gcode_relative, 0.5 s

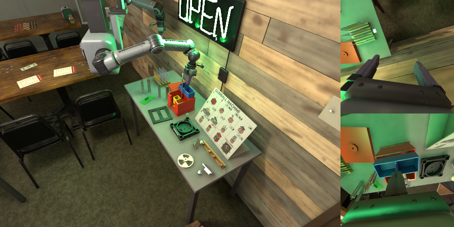R 590 -88 970, -17 -8 -98, 45 -89 0, 3. L 395 506 1053, 0 0 -100, 0 100 0, 94. Base. Camera 398 -1336 1854, 3 72 -70, 100 -5 0

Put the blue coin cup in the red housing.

T1 G91 G1 X0.6 Y1.3 Z-10.2 A0.0 B0.0 C0.0 S0.3
